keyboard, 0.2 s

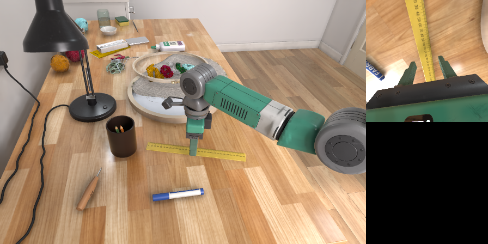R 52 554 564, 0 100 0, 7 0 100, 57. Camera 585, 2 64 77, 100 -4 0

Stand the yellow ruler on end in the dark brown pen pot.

> a3 f4 s1 e2
